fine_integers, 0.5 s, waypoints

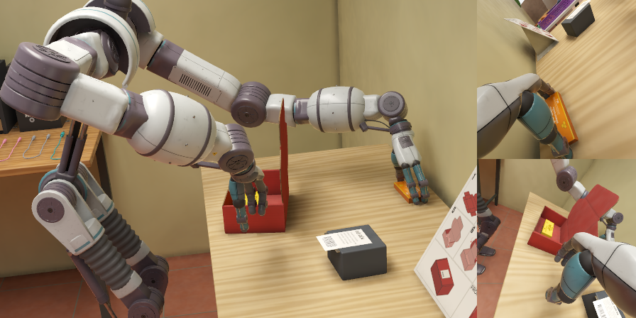R 424 -379 121, 2 0 -100, 34 94 1, 68, tips 21 14 153, 30 102 155, 6 102 155. L 895 -67 17, 13 0 -99, -13 99 -1, 119, tips 20 16 151, 30 -130 154, 5 -129 154. Base. Camera 446 -1862 823, -2 94 -35, 100 -1 -8
42383,-37859,12097,5387,30760,74,6788,2111,1371,15348,3001,10176,15455,551,10222,15487,89524,-6652,1676,-1972,30092,-102,11900,2043,1569,15107,3020,-12971,15358,545,-12893,15389,0,0,0

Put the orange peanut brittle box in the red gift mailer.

42492,-37768,11964,5561,30785,156,6797,2115,1316,15273,3000,10192,15456,552,10233,15487,89524,-6652,3476,-1960,30238,63,10961,2250,-659,15585,2903,-11226,15836,549,-12427,15472,5,2,-1
